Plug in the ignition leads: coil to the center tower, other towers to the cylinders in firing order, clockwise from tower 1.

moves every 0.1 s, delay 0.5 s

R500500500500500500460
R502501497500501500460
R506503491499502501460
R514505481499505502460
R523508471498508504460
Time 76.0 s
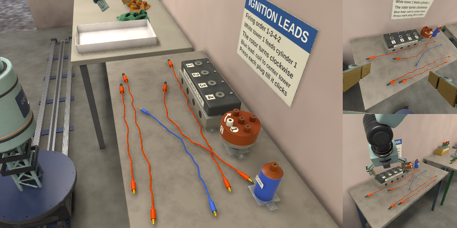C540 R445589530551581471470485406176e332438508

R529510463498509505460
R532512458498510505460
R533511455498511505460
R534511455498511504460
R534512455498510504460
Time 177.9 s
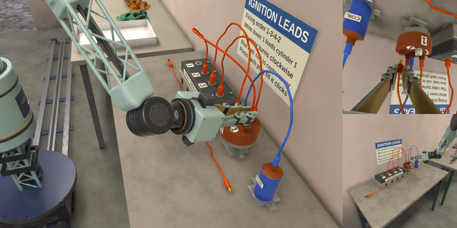C540 R557627401582535546451500587014e419513410

hold
hold
hold
hold
hold
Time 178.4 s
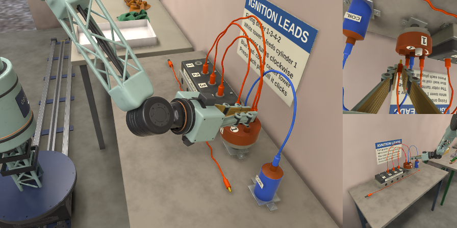C540 R557627401582535546451500587014e419513410

hold
R500504500
R500508500
R501509500
R500508500
R500506500
R500505500
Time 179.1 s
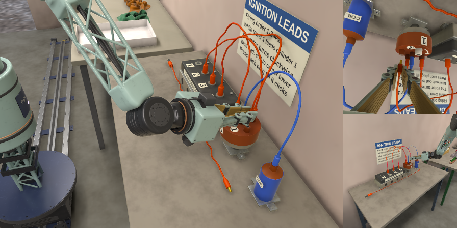C540 R557627401582535546451500587014e419513410

R500505500
R500504500
R500503500
hold
hold
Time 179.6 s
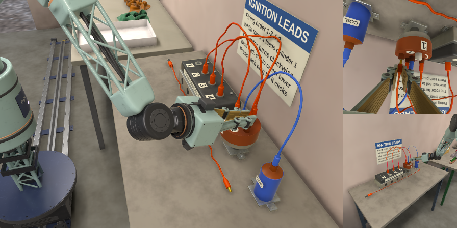C540 R557631401582535546451500587014e420516409

R500507500
R500511500
R500514500
R500516500499499501500
R500520500
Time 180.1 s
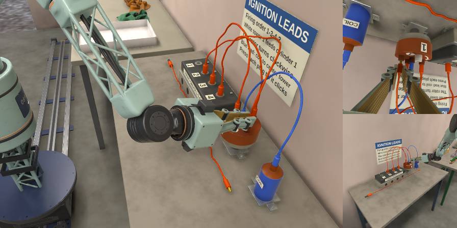C540 R557632401582535546451500587014e420517409

R500521500
R500521500499501503500
hold
hold
hold
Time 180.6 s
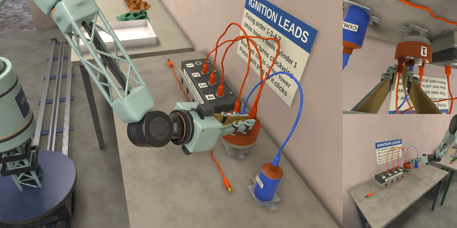C540 R556635401582534547450501587014e422519407

hold
hold
hold
hold
R501510501
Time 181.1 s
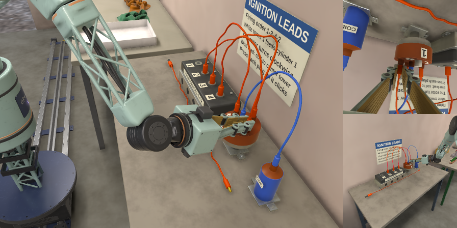C540 R556636401582532547451500587014e422521407

R501503501
R501499501
R501497500
hold
R500497500
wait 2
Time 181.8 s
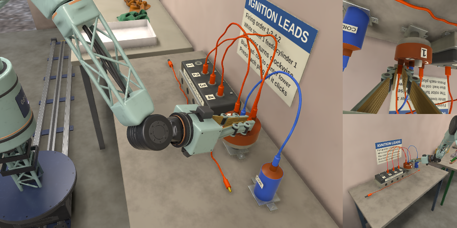C540 R556636401582533546451500587014e422520407

R500499500500500499512
R500501500
hold
R498502499
R493499496501500501500
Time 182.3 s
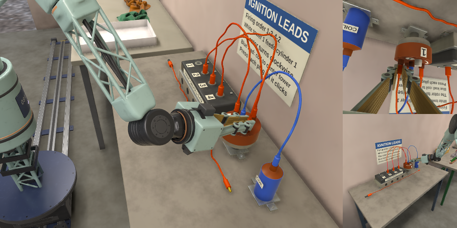C540 R557636401581536546451500587014e421518408

R487496493501501501500
R477493488504503504500
R469492485507505508512
R464490487510505511500
R464491494511505513500
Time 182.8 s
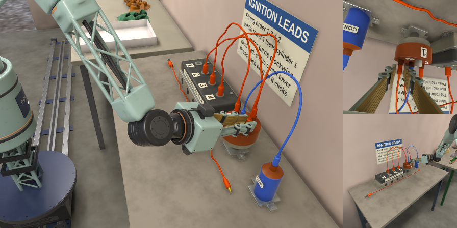C540 R556636401582536546451500587026e421519408

R464494501512505514500
R464495509513504515500
R466498516513504516500
R468499521512503516500
R471501527512503516500
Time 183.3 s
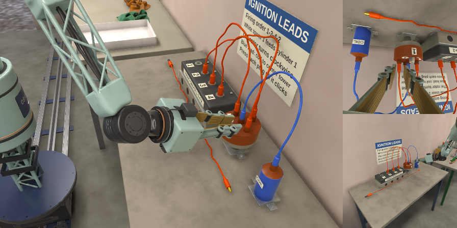C540 R542631395581540543459484590033e413510405

R473502530512502517500
R475504533511502517500
R476504535511502517500
R477504536511503517500
R477504536510503518500
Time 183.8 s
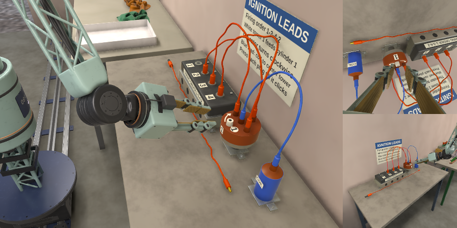C540 R524629402574549546476456587038e404497409

R476503537509503518500
R477504538509503518500
R477504540509503519500
R478504541508503519500
R479504544506503519500
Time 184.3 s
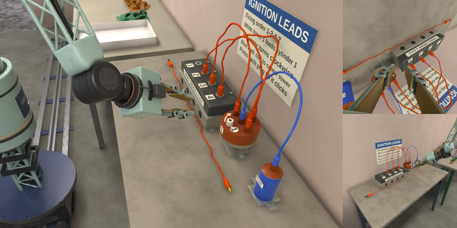C540 R510631420562559551499435576038e401488417

R481505545505503519500
R483505548504503520500
R484505550504503520500
R487505553502504520500
R490505555501504519500
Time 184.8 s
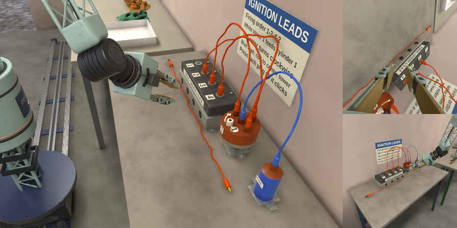C540 R498633440547568557527428564038e400481428

R492504557499503518500
R495505556498504517500
R499505556496504516500
R502505556495504514500
R504504556495505513500
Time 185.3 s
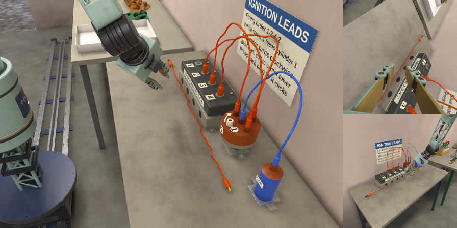C540 R490636466526577558555439557038e402476444

R507504556494506511500
R509504555494507509500
R511504555493507508500
R511504555493508507500
R511505555493509505500
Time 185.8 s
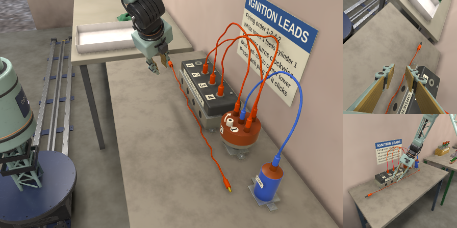C540 R489638496507586551575462555038e408474466

R511505554493510504500
R512507554493510503500
R511512553493510503500
R510517550493511502500
R508527539494512502500
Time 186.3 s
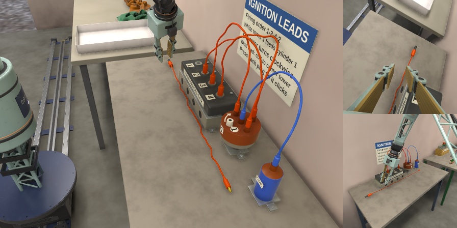C540 R494640526497593538586483548038e414477489

R504532526495512503500
R501529512497508502500
R500520504499503501500
R499508500
R500503499
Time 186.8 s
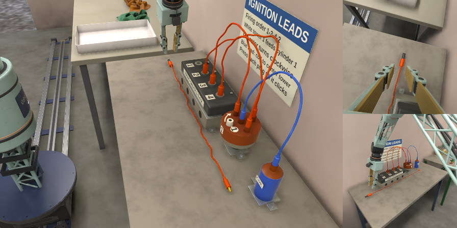C540 R500647554496597524595496532038e418484512

hold
hold
R500506500
R500512501
R500521502
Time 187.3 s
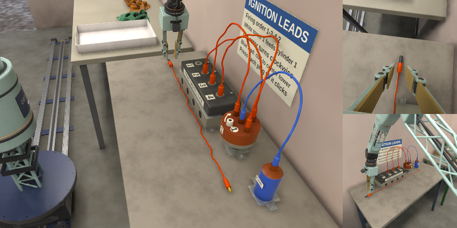C540 R500658559494598520597501523038e424492520

R500524502500499499500
R500522502
R499516501
R500508500
hold
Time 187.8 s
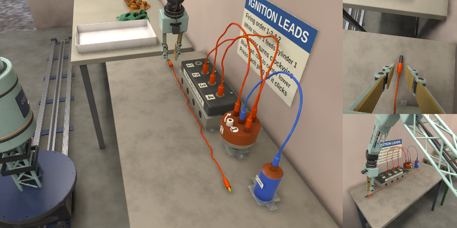C540 R500660559495598520597501523038e425493521

R500500500500500500490
R500500501500500500462
R500501501
hold
hold
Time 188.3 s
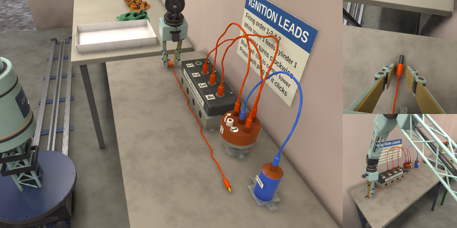C540 R500670559495598520597500524038e429499522

hold
hold
hold
hold
hold
hold
